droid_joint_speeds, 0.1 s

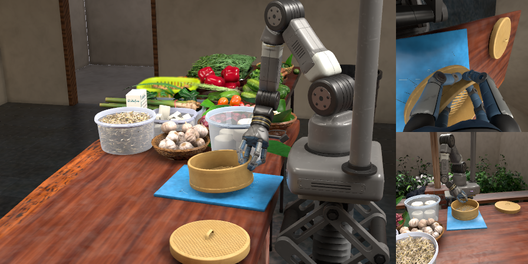R joints 35 35 139 62 45 -126, 257 9 90, 15 66 -74, 81 35 47, 9, tips 0 -10 121, 10 0 122, 0 13 123, -11 0 122. Torso joints 210. Camera -26 1548 726, 26 -91 -32, -96 -27 -2

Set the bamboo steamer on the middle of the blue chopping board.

[0.03, 0.20, -0.08, 0.08, -0.05, -0.16, 1.00, 0.000, 0.000, 0.000, 0.000, 0.000, 0.000, 0.000, 0.000, 0.000, 0.000, 0.000, 0.000, 0.000]
